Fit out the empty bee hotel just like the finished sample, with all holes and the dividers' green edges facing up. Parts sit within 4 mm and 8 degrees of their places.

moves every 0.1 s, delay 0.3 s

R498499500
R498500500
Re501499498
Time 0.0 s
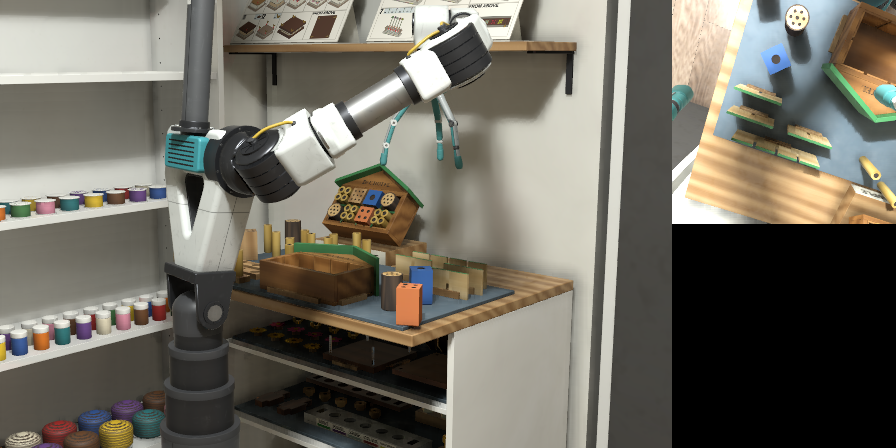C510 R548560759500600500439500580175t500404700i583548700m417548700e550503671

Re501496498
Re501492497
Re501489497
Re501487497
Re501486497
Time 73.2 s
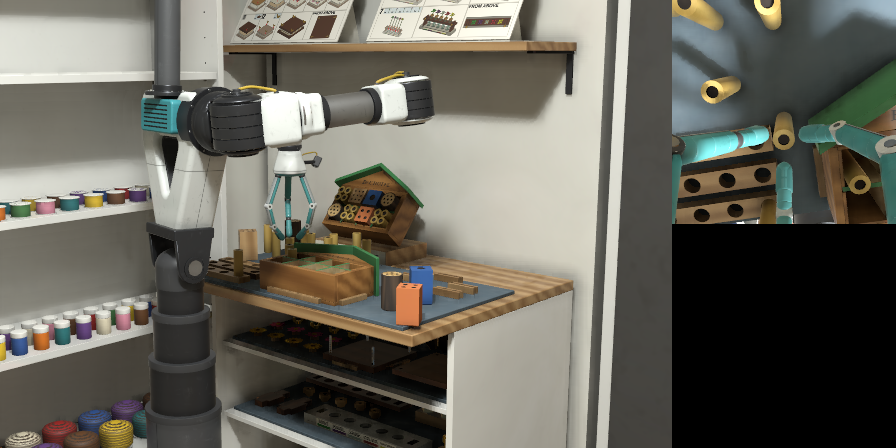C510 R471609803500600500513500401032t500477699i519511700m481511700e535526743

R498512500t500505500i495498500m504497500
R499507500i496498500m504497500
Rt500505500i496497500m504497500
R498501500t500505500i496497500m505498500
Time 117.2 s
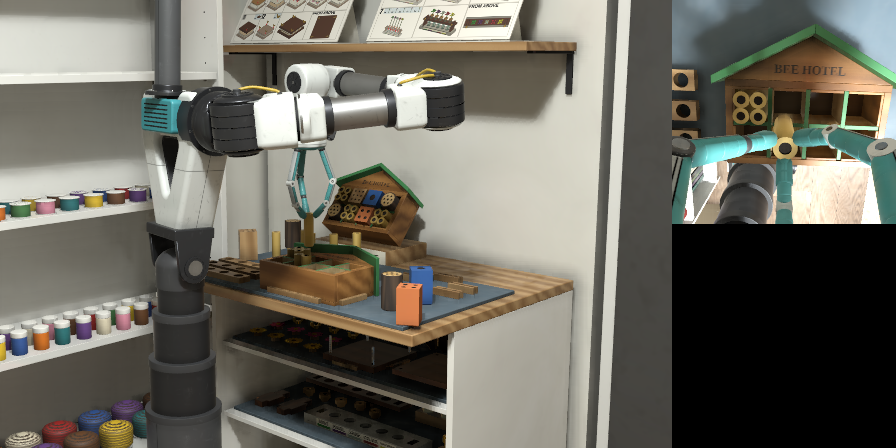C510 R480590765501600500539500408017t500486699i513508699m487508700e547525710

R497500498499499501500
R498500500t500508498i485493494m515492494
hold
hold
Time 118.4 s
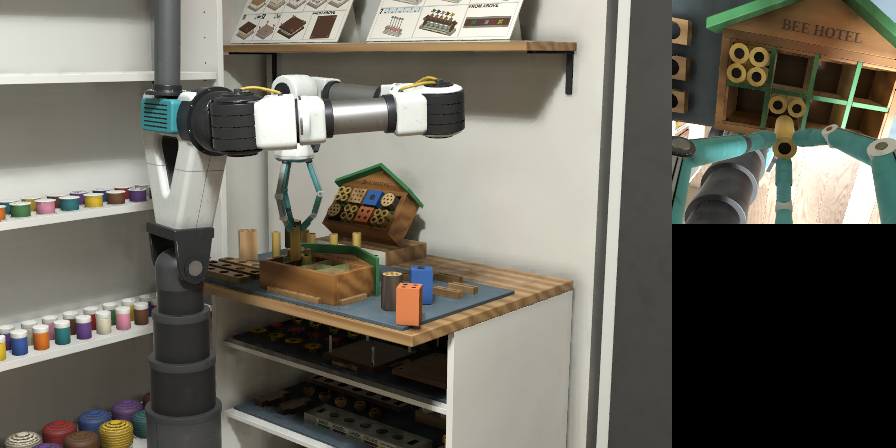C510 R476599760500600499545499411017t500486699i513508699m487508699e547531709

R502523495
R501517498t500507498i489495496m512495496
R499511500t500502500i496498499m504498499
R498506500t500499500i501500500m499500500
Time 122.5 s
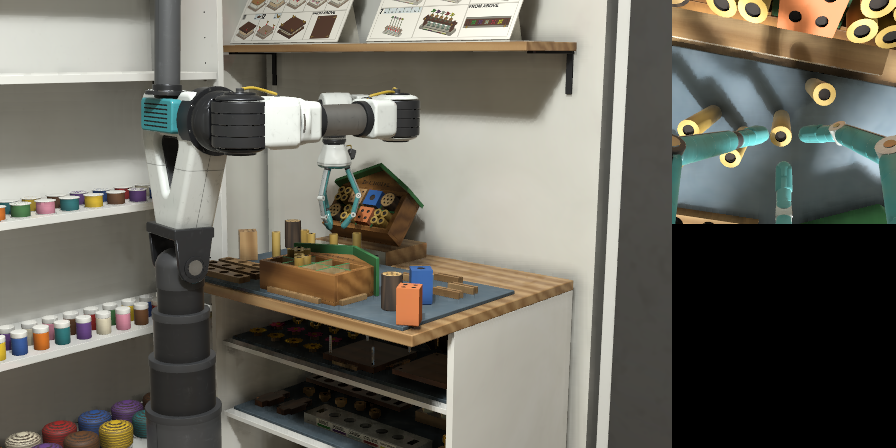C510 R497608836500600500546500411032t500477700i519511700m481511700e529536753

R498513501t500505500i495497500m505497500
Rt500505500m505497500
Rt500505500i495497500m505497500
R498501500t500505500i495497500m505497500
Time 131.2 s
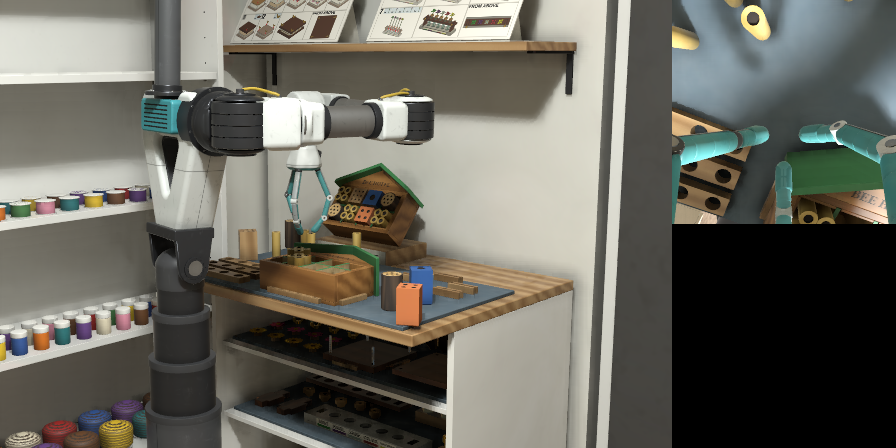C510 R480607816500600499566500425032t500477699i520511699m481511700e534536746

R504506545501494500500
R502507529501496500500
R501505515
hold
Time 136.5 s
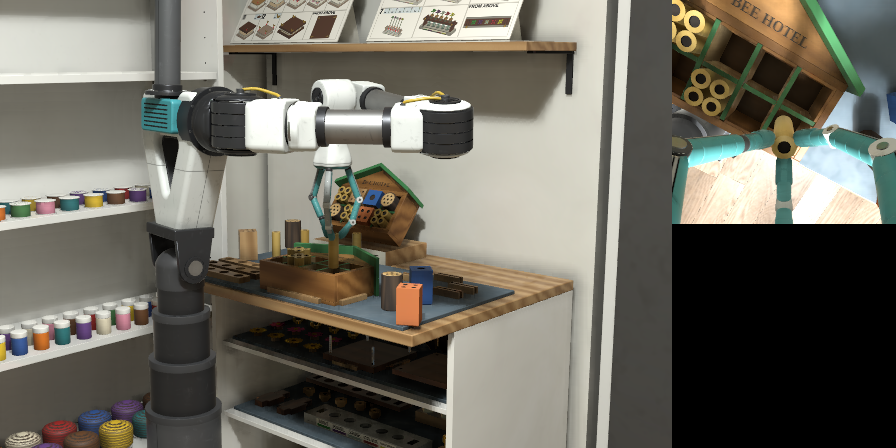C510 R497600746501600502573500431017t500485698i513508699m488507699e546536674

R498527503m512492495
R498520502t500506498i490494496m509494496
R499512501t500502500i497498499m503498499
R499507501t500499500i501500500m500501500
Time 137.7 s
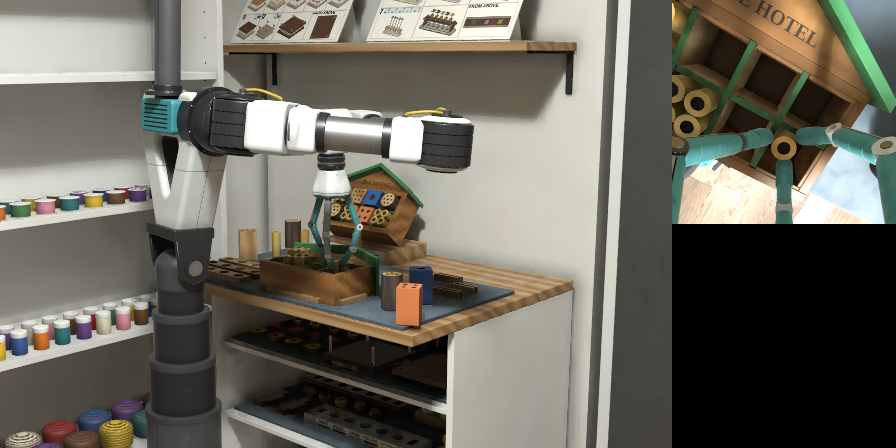C510 R497614748502600502573500431023t500482699i516509699m486508699e546542674

R498484502i501501500m498501500
R495475512t500499500i501500500
R490470524500501500500
R483476543500502500500
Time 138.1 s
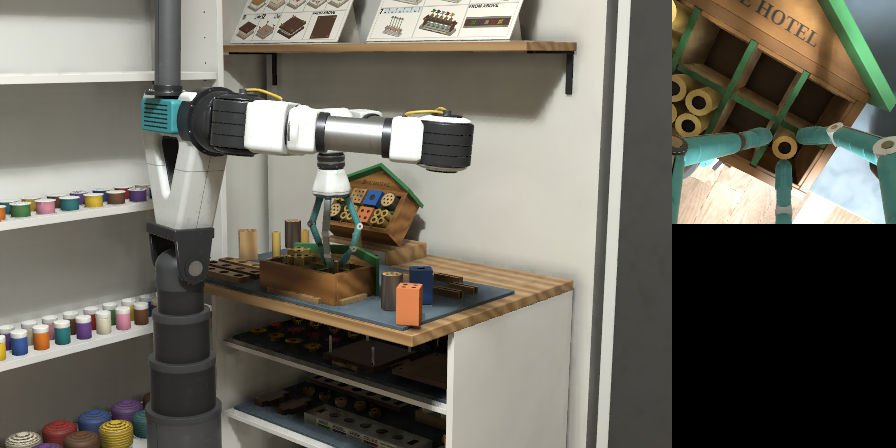C510 R497612747502600502573500431027t500481699i517510699m483510699e546541674

R477485558499503500500t500498500i502501500m498501500e508492575
R473493568499503500500
R472497572500503500500
R471498573500503501500
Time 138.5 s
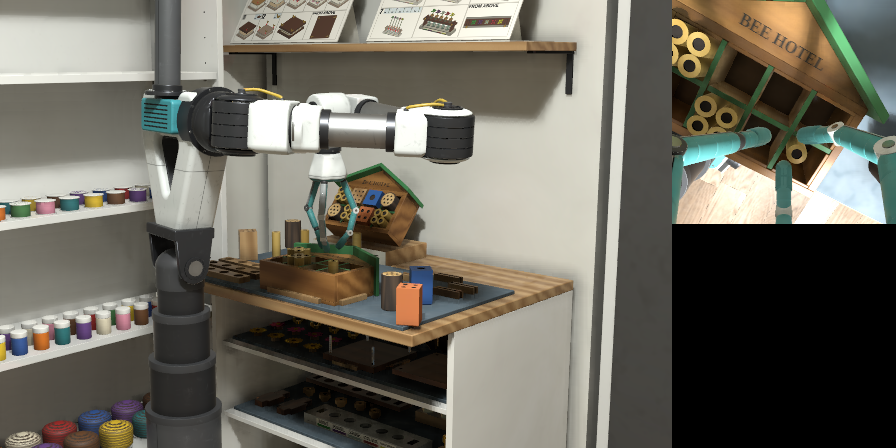C510 R493604758502600502571500430029t500480699i518510699m482510699e548538690

R471499572500504501500
R471499573
R471499573501504500500
R471499573501503500500
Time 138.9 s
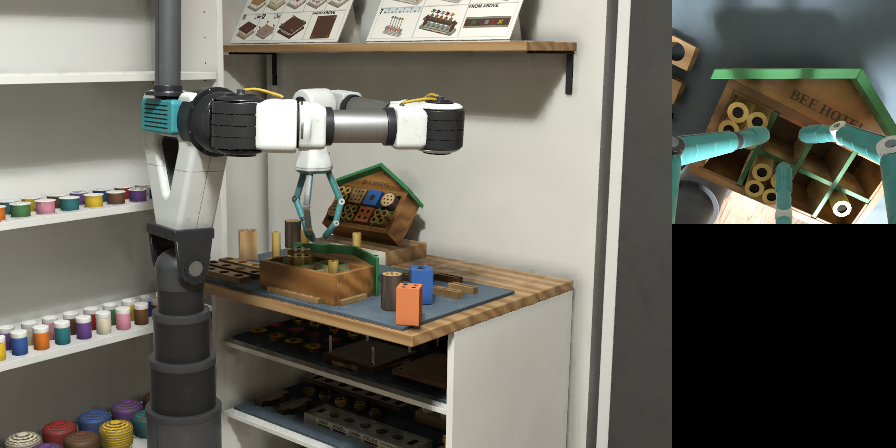C510 R484604781501600501569500428032t500478699i519511699m480511699e546538718

R471499573501504500500
R472499573501503500500
R472499573501504500500
R472499573
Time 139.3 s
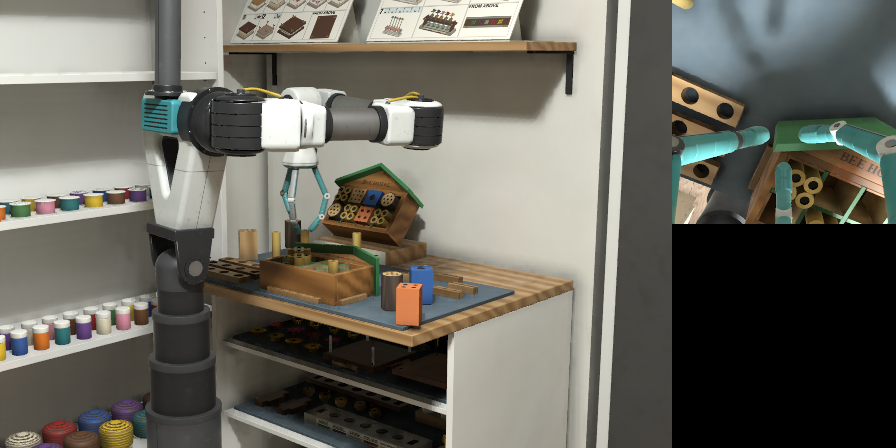C510 R475604803500600500566500425032t500478699i519511699m480511699e537538741

R472499572501504500500
R473502569501503500500
R475507563501503500500
R481512547501502500500
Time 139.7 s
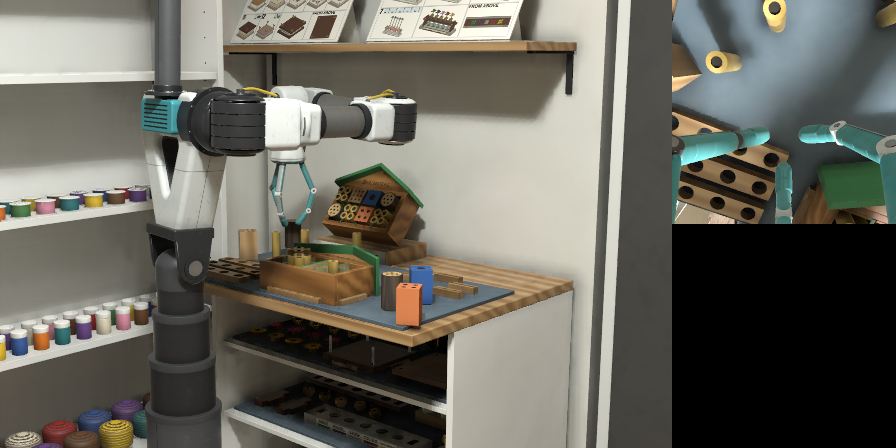C510 R467604826500600500563500422032t500478699i519511699m480511699e524537759

R488515529501502500500
R494512514
hold
hold
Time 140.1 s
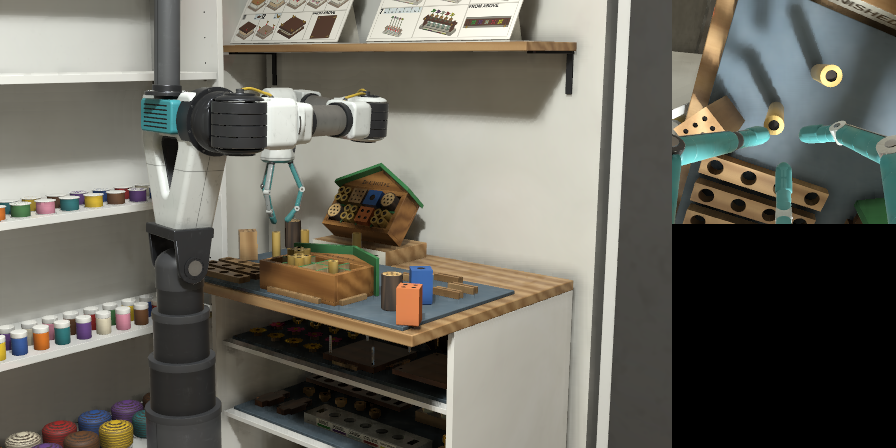C510 R460607843500600499561499421032t500478699i519511699m480511699e512538771

hold
hold
R499500499
hold
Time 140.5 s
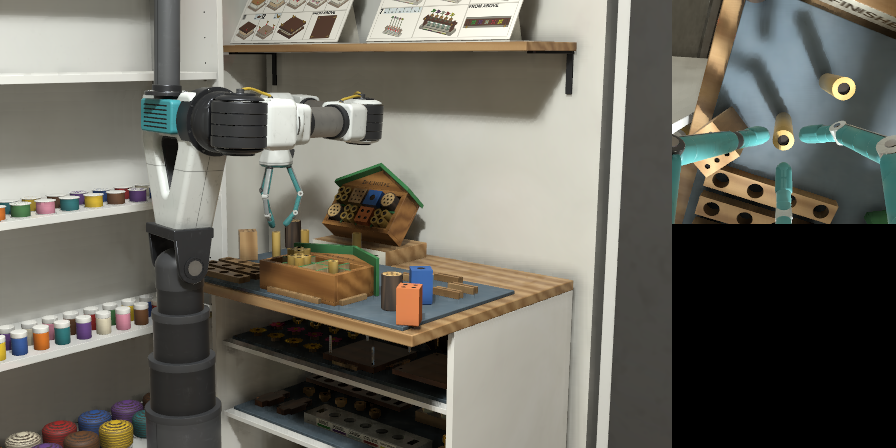C510 R460609845500600500560500420032t500478699i519511699m480511699e511539772

hold
hold
R499499499
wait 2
R499505499
R498511498
R498516498
R498516499t500501500i498499500m502499500
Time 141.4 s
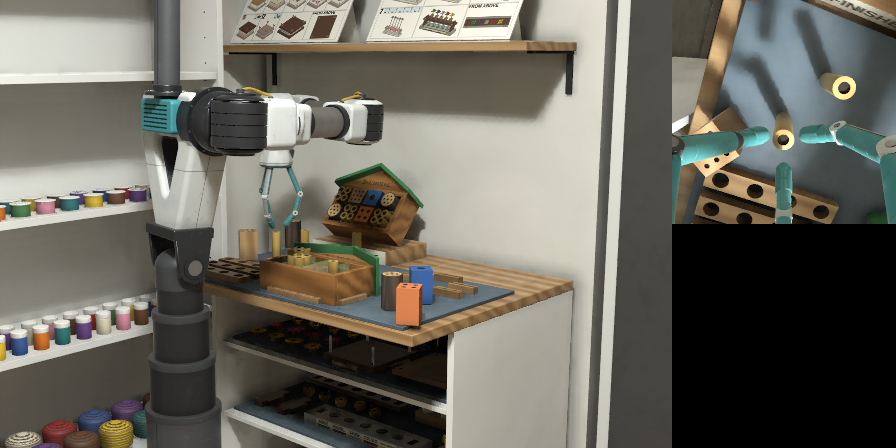C510 R460609844500600500560500420032t500478699i519511699m480511699e511539771

R498512499t500503500i496498500m504498500
hold
R499503500t500503500i496498500m504498500
Rt500503500i496498500m504498500
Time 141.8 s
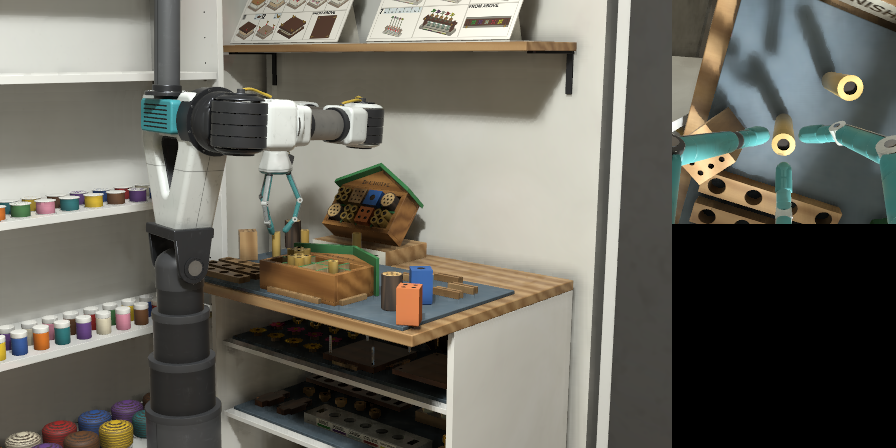C510 R460614844500600500560500420028t500479699i517510699m482510699e511542771

Rt500503500i496498500m504498500
Rt500503500i496498500m504498500
Rt500501500i497498499m503498499
Rt500505499i492495497m508495497
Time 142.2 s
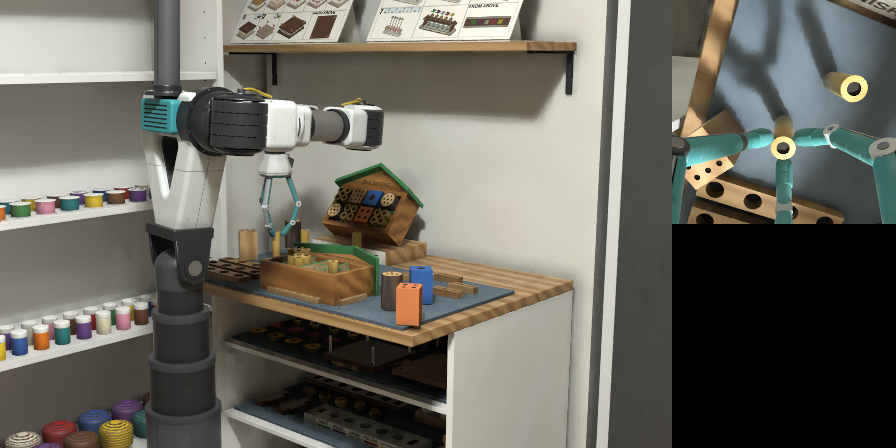C510 R460615844500600500560500420020t500483699i513508700m486508700e511542771

R499498500t500509497i487492495m513493495
R499492500t500510497i487492495m513493495
R499483499
R499466497t500509497
R501451492500501500500
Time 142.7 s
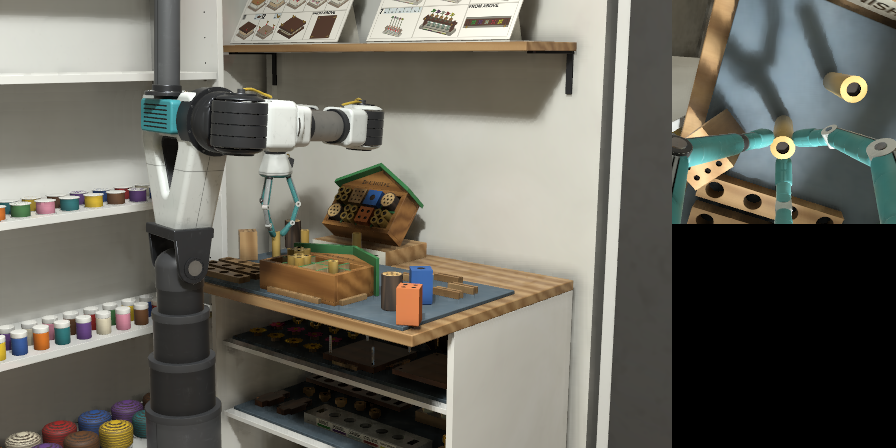C510 R460615844500600500560500420017t500484699i512507699m487507699e511542771

R506443479500502500500
R511444464500503500500
R516457448499503500500
R521470437499503500500
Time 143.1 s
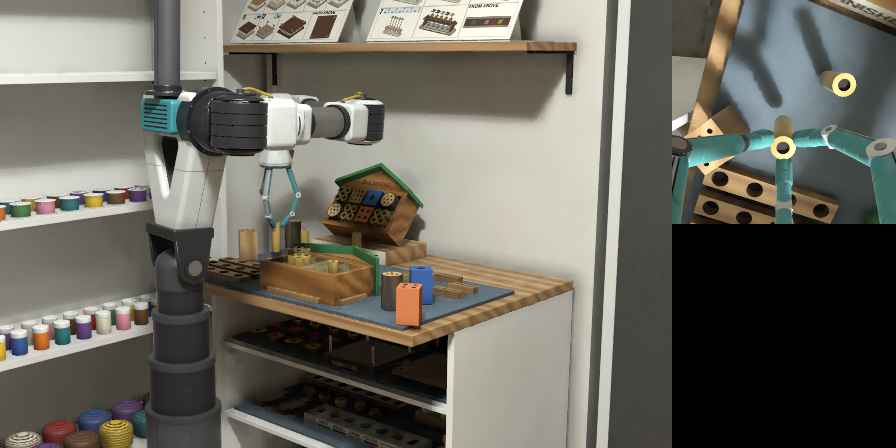C510 R460605843500600500560500420017t500484699i512507699m488507699e513535770

R523484430499503500500
R524492427499504500500
R524497426499504500500
R523499426499504500500
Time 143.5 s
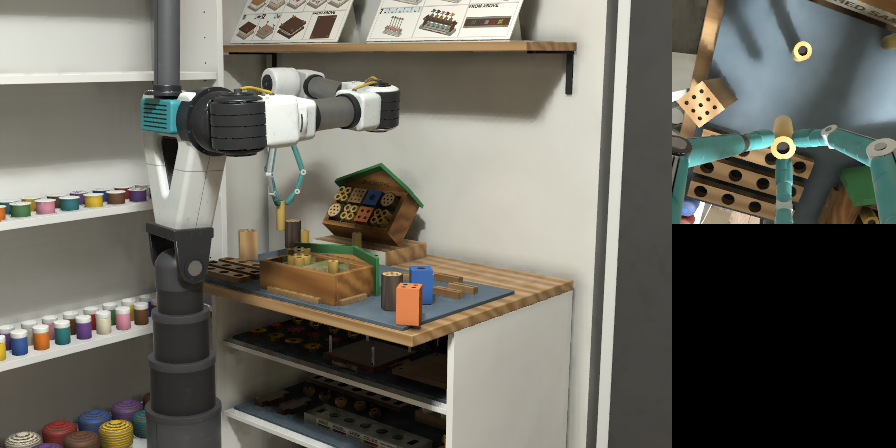C510 R465591828500600501557501418017t500484699i512507699m488507699e525530758

R523500426499503500500
R523500426499503500500
R523500426498503500500
R523499427498503500500
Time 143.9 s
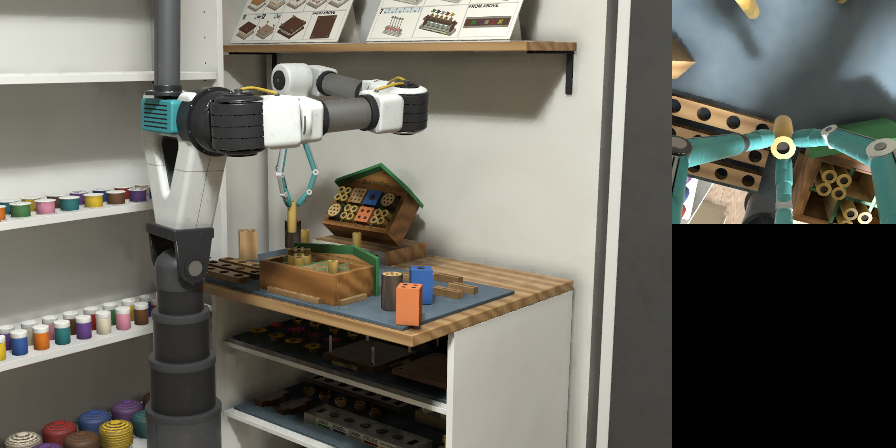C510 R474590805500600501554501416017t500484699i512507699m488507699e538531740

R523499427498503500500
R523499427499504500500
R523499426499504500500
R523499427499504500500
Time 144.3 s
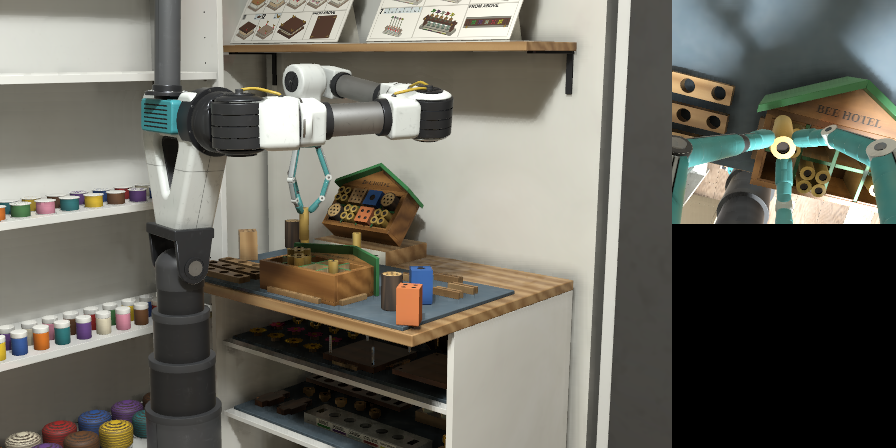C510 R482590781500600501551501414017t500484699i512507699m488507699e546533718

R522500429499503500500e496503405
R520501435499503500500e490503406
R515504449e487503424
R509506466e488503447
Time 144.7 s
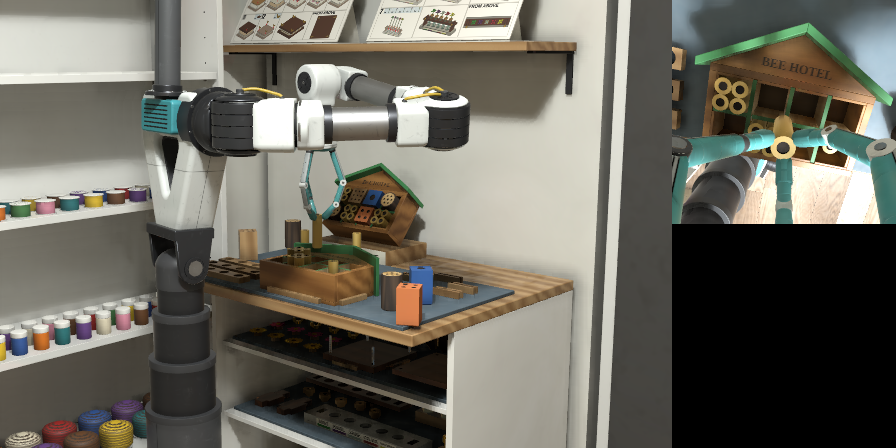C510 R490590758499600501548501412017t500484699i512507699m488507699e548535690

R504505482e492504469
Re495501484
hold
hold
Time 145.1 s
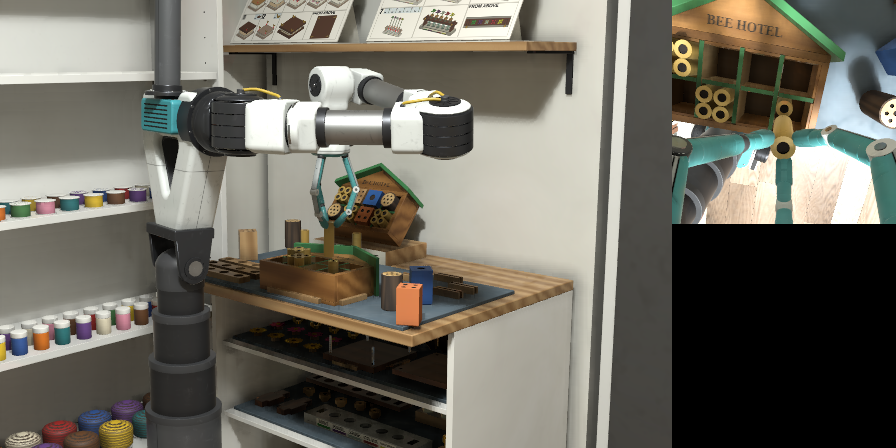C510 R495592742499600501546501411017t500484699i512507699m488507699e545535671

hold
hold
hold
R498499501
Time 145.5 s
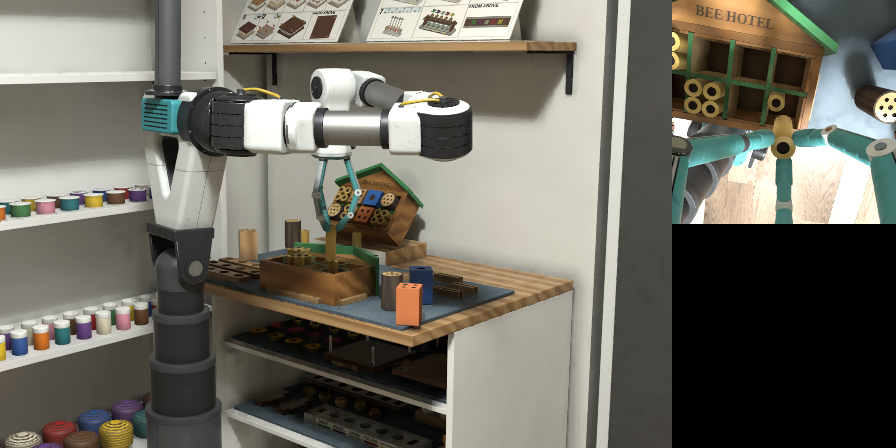C510 R496592741499600500546500411017t500484699i512507699m488507699e545535670

R498498502
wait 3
R498504500500501499500
R498511499500501498500
R498521499
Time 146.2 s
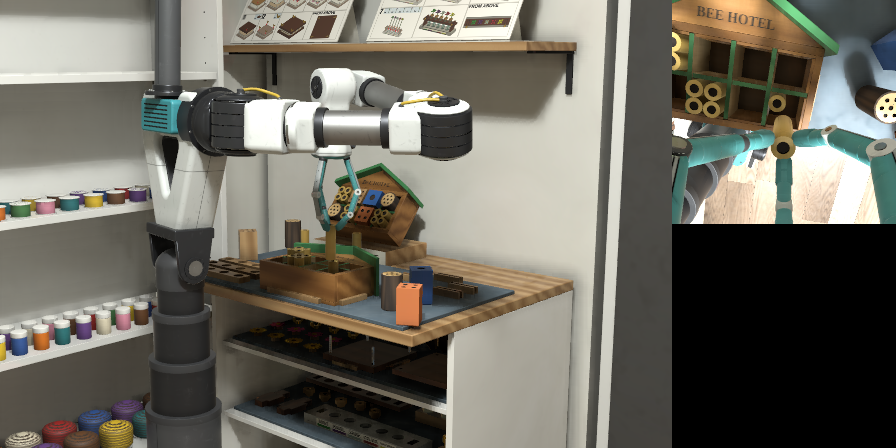C510 R496592741499600500546500411017t500484699i512507699m488507699e545535670

R498528500
R495532501
R493533502
R490532505
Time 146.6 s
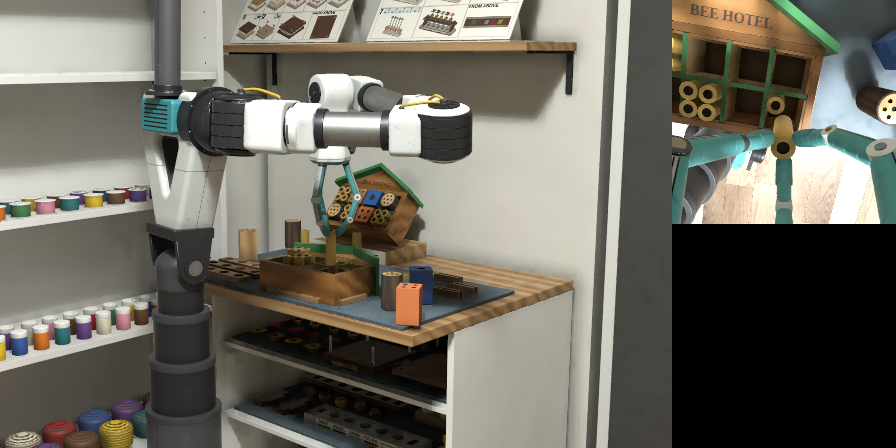C510 R496598741501600500545500411017t500484699i512507699m488507699e545538670

R490528506
R491523506
R494517504t500506498i490494496m509494497
R497511502t500502499i497498499m503498499
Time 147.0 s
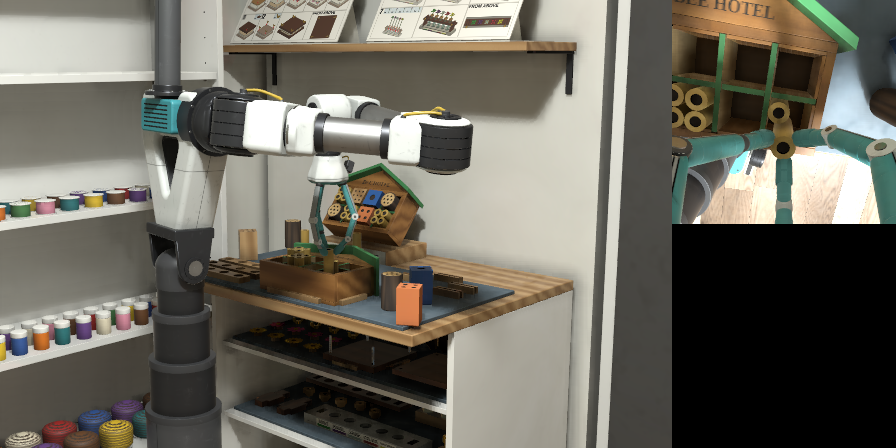C510 R494608742501600500545499411017t500484699i512507699m488507699e546543672

R498506500t500499500i501500500m499500500
Rt500499500i501501500m499501500
Rt500499500i502501500m499501500
Rt500498500i502501500m498501500
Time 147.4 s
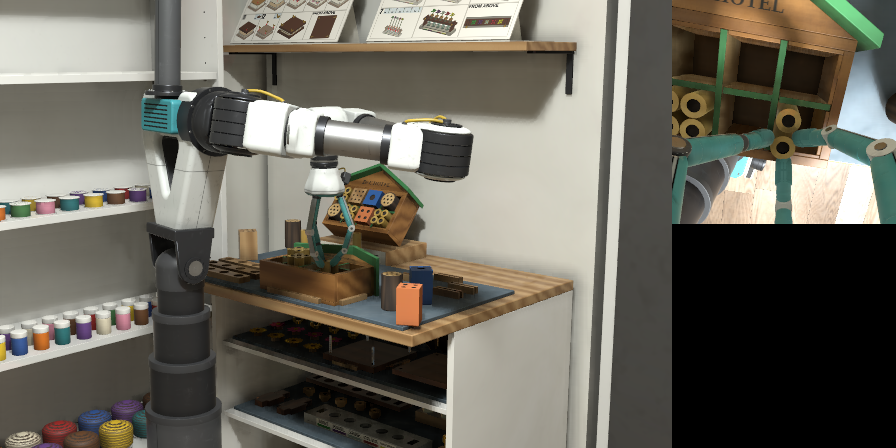C510 R493613743501600500545500411019t500483699i513508699m487507699e546546674

hold
Ri502501500m497502500
Ri502501500
hold
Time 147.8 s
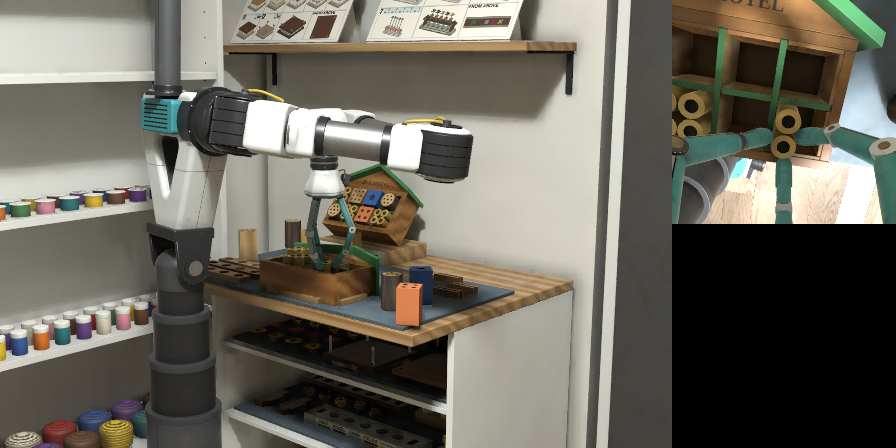C510 R493613743501600500545500411024t500481699i515509700m484509699e545546673

R499493501t500499501
R498484502
R498472508
R496464518
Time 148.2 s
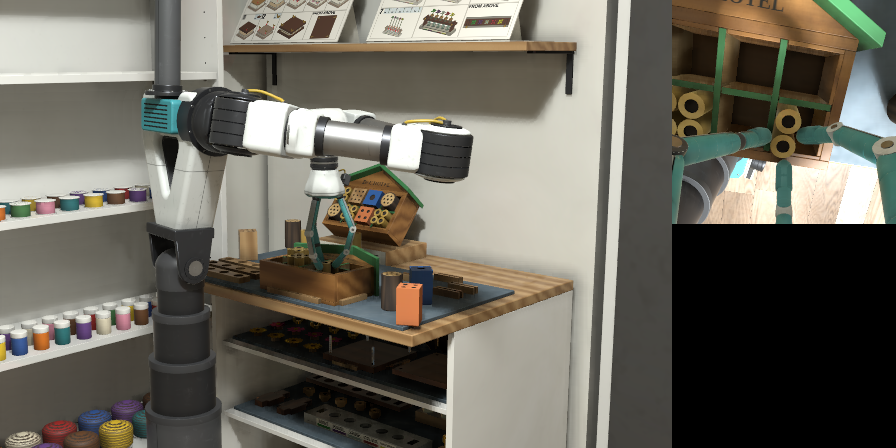C510 R493613743501600500545500411027t500480699i517510700m482510700e546546673

R494468537500502500500e508484545
R492479555t500498500i502501500m498501500e508489563
R490490568500503500500
R489495573500503500500
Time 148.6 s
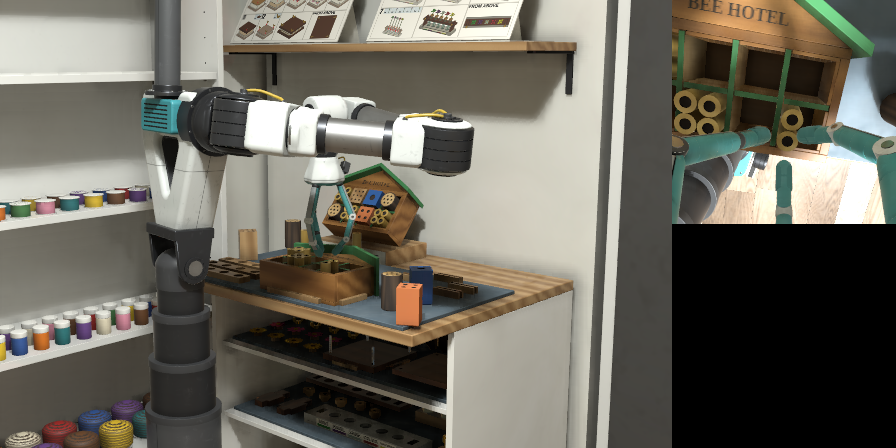C510 R492604747501600500545500410028t500479700i517510700m482510700e547542680

R488498574500503500500
R489499575500503500500
R489499575501503500500
R489499575501504500500
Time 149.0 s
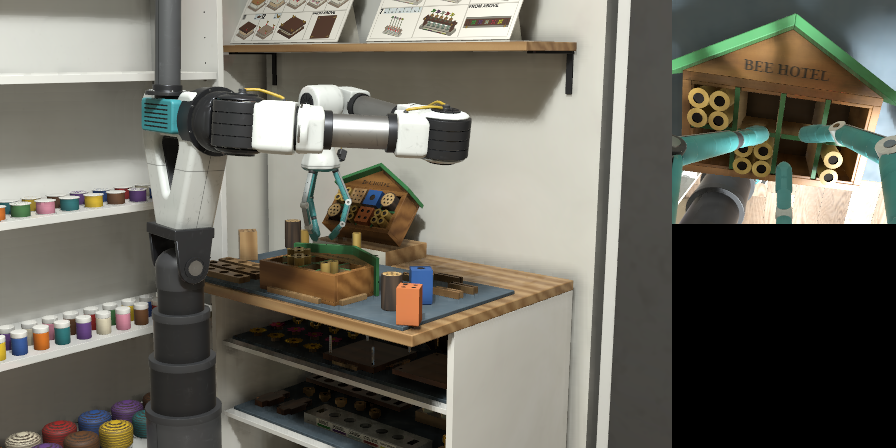C510 R489601769501600499542499409032t500477700i519511700m481511700e548541705

R489499574
R489499574501503500500
R489499575501503500500
R489499575501503500500
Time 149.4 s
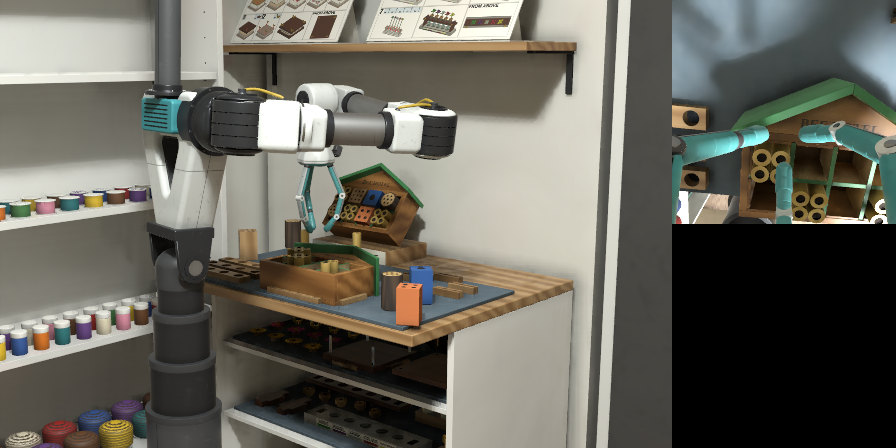C510 R486601793500600499538499408032t500477700i519511700m481511700e543541727

R489499575501504499500
R489499575
R489499575502503499500
R490501574502503500500
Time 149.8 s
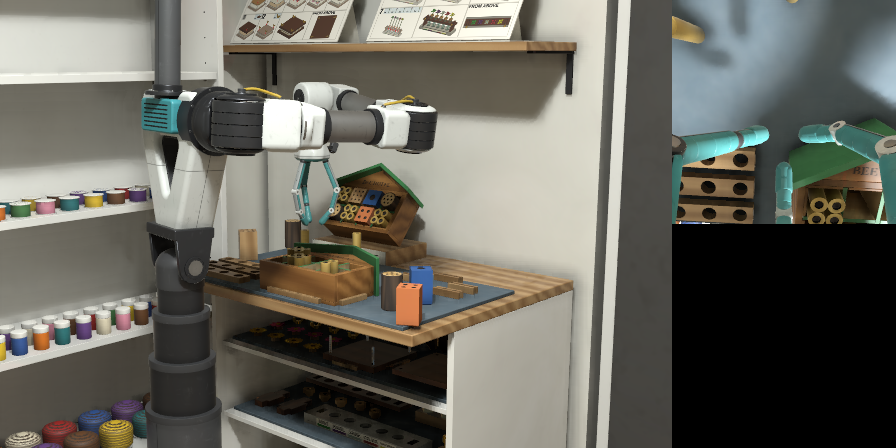C510 R483601816500600499535499406032t500477700i519511700m481511700e534539746

R490507568502503500500
R492515560501503500500
R494520542
R496520525
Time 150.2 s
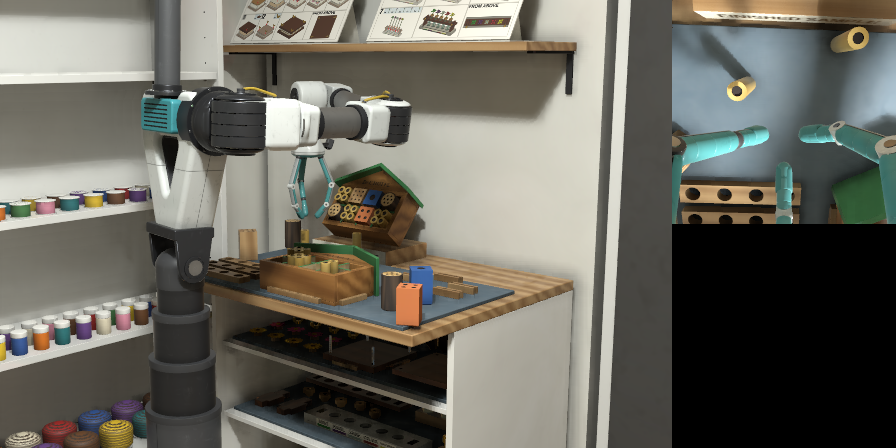C510 R480602840500600499532499405032t500477700i519511700m481511700e521538762

R498514511502501499500
hold
hold
hold
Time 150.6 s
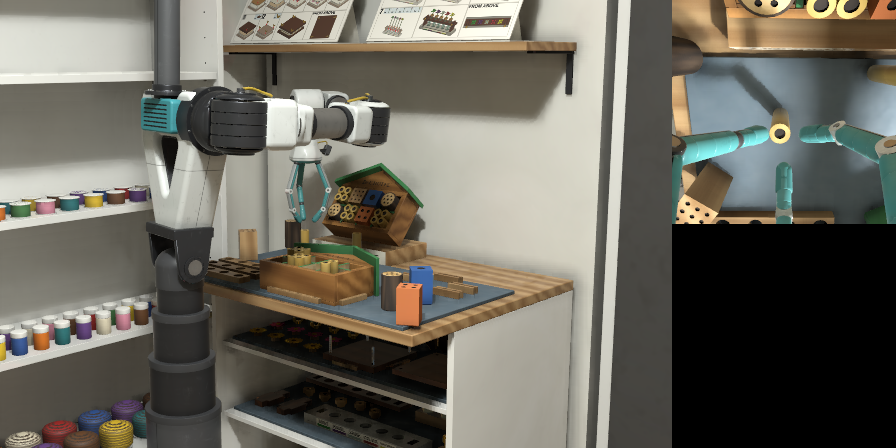C510 R478608850500600499530499405032t500477700i519511700m481511700e514540769

R499500499
hold
R499501499
R498505499
R497511500499500501500
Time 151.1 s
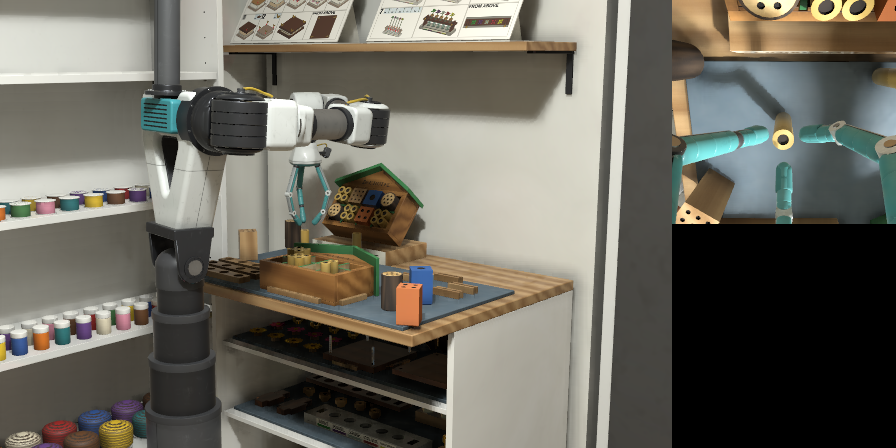C510 R478609851500600500530500405032t500477700i519511700m481511700e514540769

R497515500
R498516500t500504500i497498500m503499500
R498512500t500506500i495497500m505497500
R499508500t500506500
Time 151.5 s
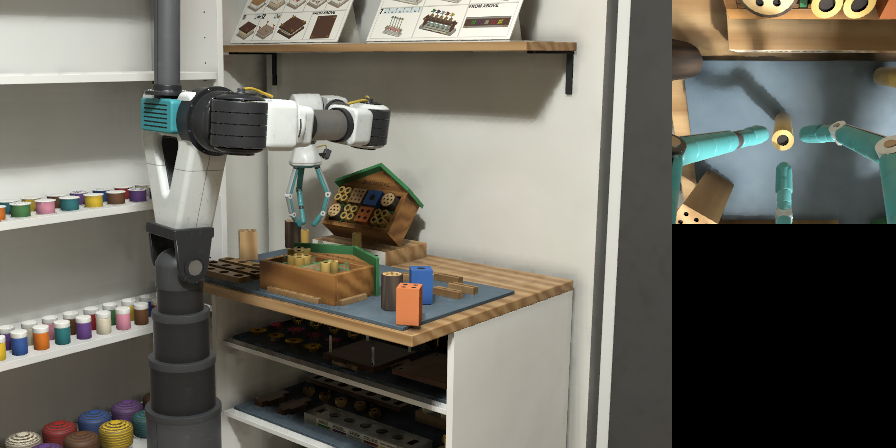C510 R478611851500600500530500405032t500477700i519511700m481511700e514542769

Rt500506500i495497500m504497500
Rt500506500i495497500m504497500
Rt500501500i499499500m501500500
Rt500505498i494496498m507496498
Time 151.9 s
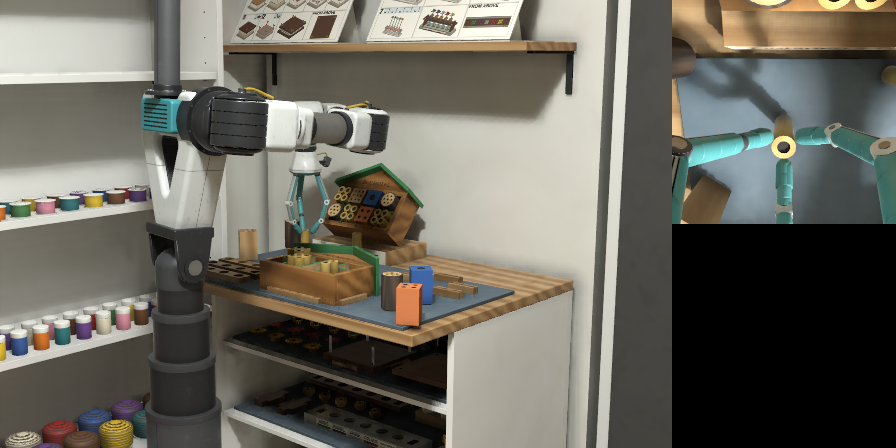C510 R478615851499600499530500405021t500484700i515509700m485509700e513544769

Rt500509496i489493495m512493495
Rt500512496i485492494m515491494
R498498499
R498491499m514492494
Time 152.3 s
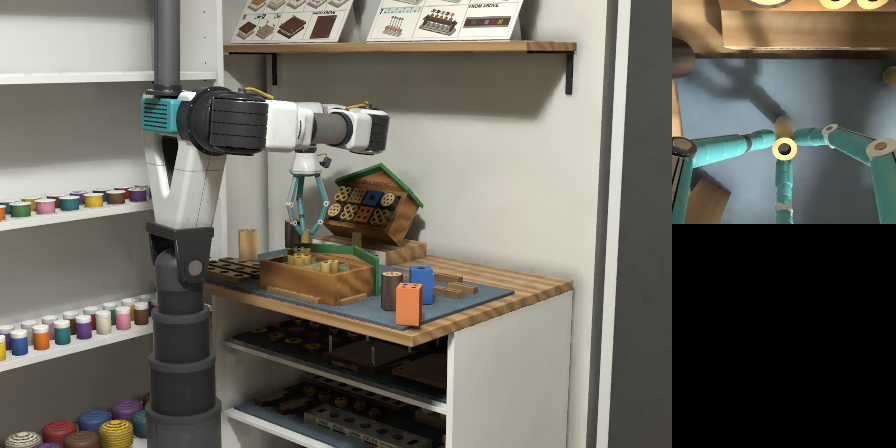C510 R478615851499600499530500405018t500486699i513508700m486508700e513544769

R499482499t500510496
R500465497500502500500
R501450492500503500500
R503443477500505499500
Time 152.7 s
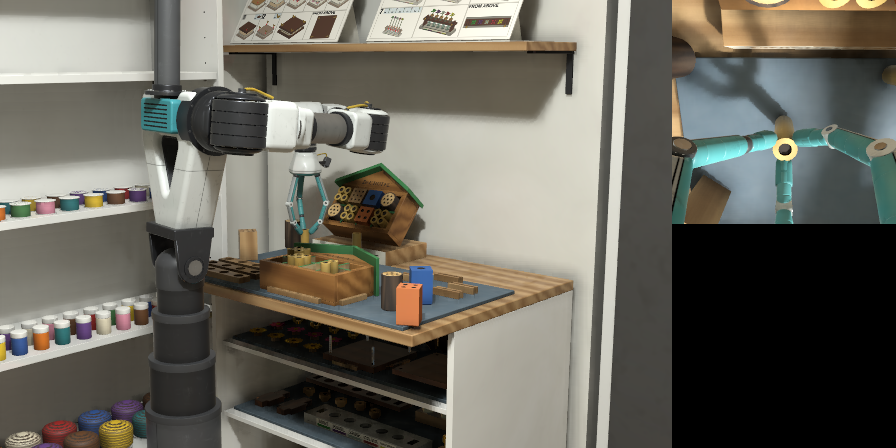C510 R478613850499600499530500405017t500486699i513508700m486508699e514543769

R505445461500506500500
R508457444500506500500
R511471433500506500500
R513485426499506500500
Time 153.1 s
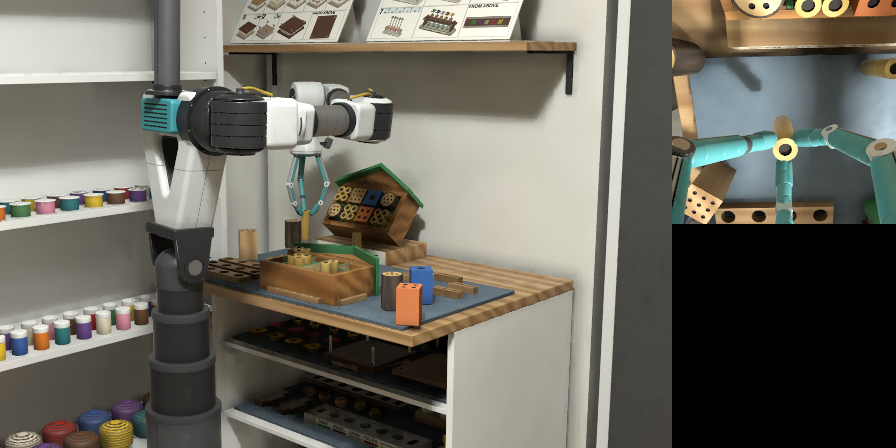C510 R479598845500600500526500403017t500487699i513508700m486508699e518535765

R513493423499507500500e541496442
R513497422498507500500e538491439
R512499422498507500500e534493438
R512499422498507501500e530496436
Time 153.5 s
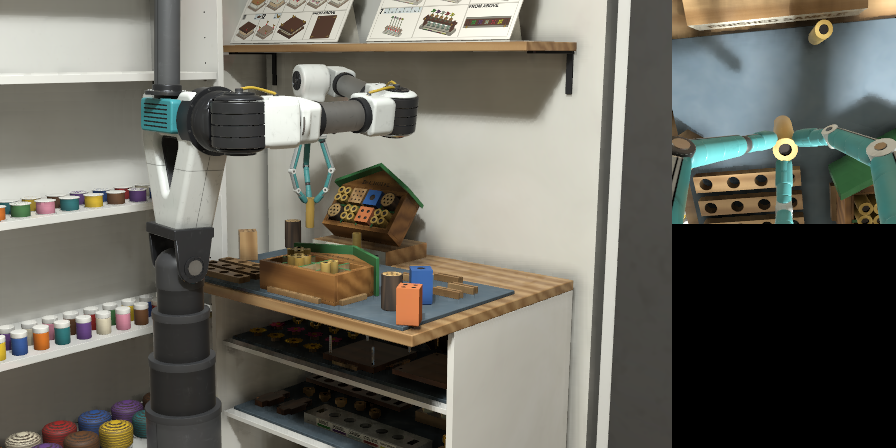C510 R483591824500600501519501402017t500487699i513508700m486508699e531533750

R511500422498507501500
R512500422499507501500
R512500422499506500500
R512500422499506500500t500509498i485492494m515493495
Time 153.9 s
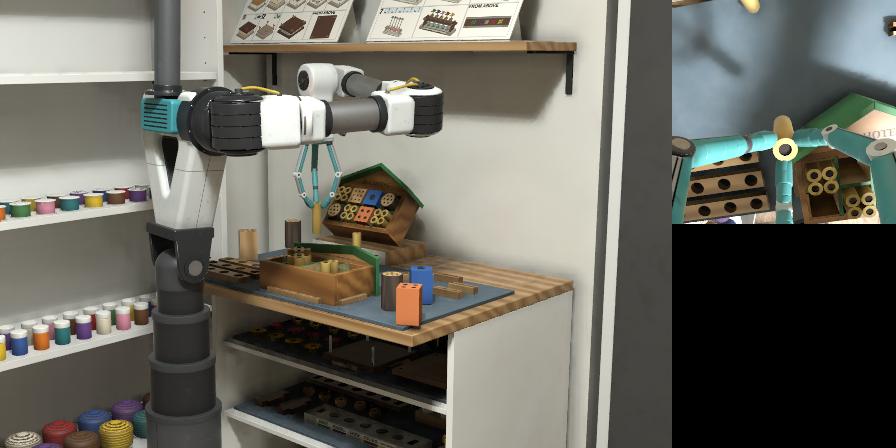C510 R488590799500600501511501401017t500487699i513508700m486508699e542531730

R511499422498506500500
R511499423498507500500
R511499423498507500500
R511500425499507500500
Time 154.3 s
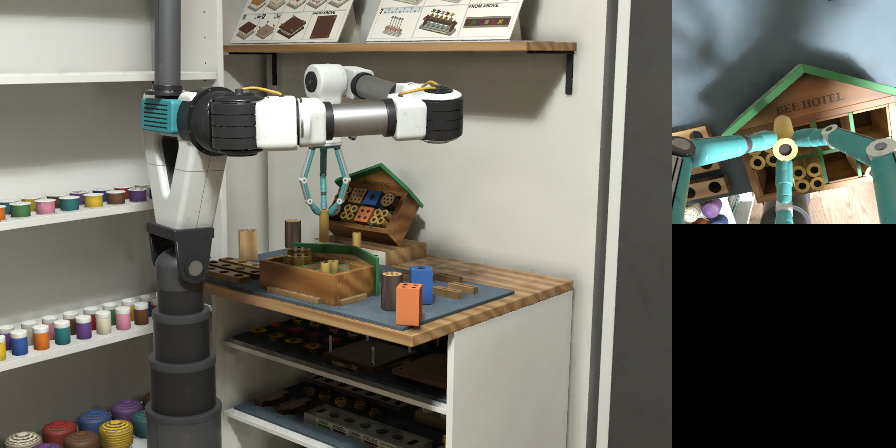C510 R493590775499600501504501400017t500486699i513508700m487508699e548532706

R510501431499506500500
R508503446
R504505463499503500500
R502504481
